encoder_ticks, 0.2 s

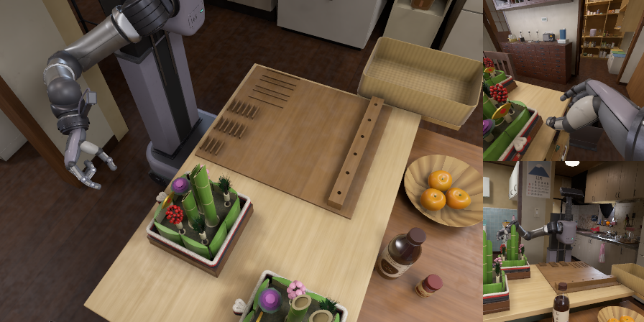R joints 120 143 91 118 61 60 -101, 248 -601 187, 77 0 -64, 0 -100 0, 26, tips 13 13 105, 13 65 106, 5 37 62, -8 34 55. Torso joints 693. Base. Camera 733 -823 851, -29 48 -83, 89 46 -4
3412,3677,3081,3385,2739,2729,900,26,13,13,105,13,65,106,5,37,62,-8,34,55,693,0,0,2048

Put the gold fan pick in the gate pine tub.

done
